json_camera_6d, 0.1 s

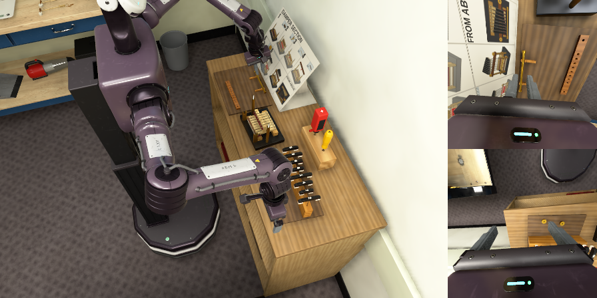R 150 208 1073, 4 55 83, -26 -80 54, 110. L 170 -370 1555, 20 50 84, -94 33 3, 18. Base. Camera 1229, -4 -55 -83
{"right": {"position": [0.150, 0.208, 1.073], "rotation": [-0.964, 0.242, -0.111, -0.263, -0.800, 0.539], "gripper": 0.110}, "left": {"position": [0.170, -0.370, 1.555], "rotation": [0.263, 0.798, -0.543, -0.943, 0.331, 0.031], "gripper": 0.018}, "base": [0.000, 0.000, 0.000]}

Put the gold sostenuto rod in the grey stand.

{"right": {"position": [0.151, 0.209, 1.073], "rotation": [-0.964, 0.241, -0.111, -0.263, -0.801, 0.539], "gripper": 0.110}, "left": {"position": [0.172, -0.369, 1.598], "rotation": [0.264, 0.799, -0.541, -0.943, 0.332, 0.031], "gripper": 0.018}, "base": [0.000, 0.000, 0.000]}
